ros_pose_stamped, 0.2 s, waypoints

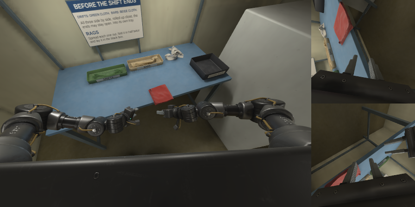R 442 -55 60, 42 64 -64, -39 77 51, 36. L 456 117 44, 65 -33 -68, -56 39 -73, 35. Base. Head -3 57. Camera 120 -4 671, 54 -3 -84, -5 -100 0
right_pose: {position: {x: 0.4423, y: -0.0555, z: 0.0596}, orientation: {x: -0.119, y: 0.899, z: 0.320, w: 0.275}}
right_gripper: {position: 0.0360}
left_pose: {position: {x: 0.4564, y: 0.1168, z: 0.0437}, orientation: {x: -0.443, y: 0.803, z: -0.330, w: 0.225}}
left_gripper: {position: 0.0346}
base: {forward: 0.0000, left: 0.0000, turn_left: 0.000}
head: {pan: -0.051, tilt: 1.001}

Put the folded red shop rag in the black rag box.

right_pose: {position: {x: 0.4559, y: -0.0734, z: 0.0532}, orientation: {x: -0.042, y: 0.889, z: 0.356, w: 0.284}}
left_pose: {position: {x: 0.4618, y: 0.0951, z: 0.0395}, orientation: {x: -0.465, y: 0.776, z: -0.344, w: 0.251}}
